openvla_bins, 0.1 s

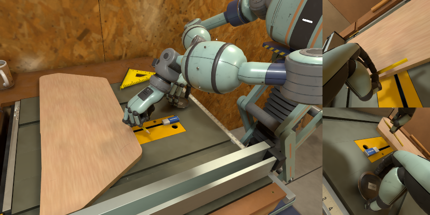R 77 -31 840, -10 82 56, -64 38 -67, 65, tips 15 6 124, 21 86 126, 4 87 126, -12 80 122. L -68 55 658, -5 81 59, 81 -31 49, 0, tips 18 -42 104, 18 -59 107, 6 -45 63, -10 -43 56. Camera 488, 6 -80 -59

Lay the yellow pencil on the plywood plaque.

128 128 128 128 128 128 134 128 128 128 128 128 128 128 128 128 128 128 128 116 132 134 128 136 134 0 128 128 128 128 128 128 128 128 128 128 128 128
